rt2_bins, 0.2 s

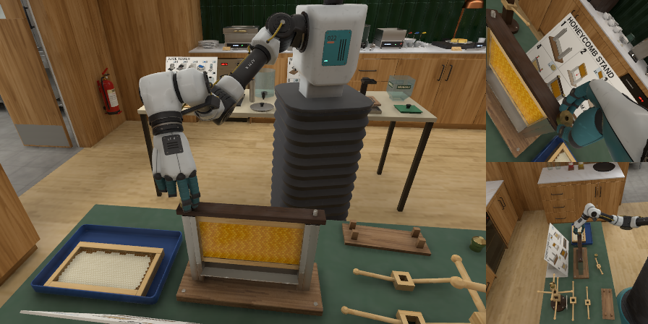R 550 -473 249, 0 0 -100, 97 24 0, 21, tips 14 29 124, 24 63 125, 7 67 125, -10 41 57, -22 41 51. Base. Camera 1013 -396 599, -86 7 -50, 9 100 -2

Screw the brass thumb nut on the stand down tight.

0 128 128 129 129 129 78 239 128 129 127 128 128 128 128 128 128 128 129 127 128 129 127 128 128 128
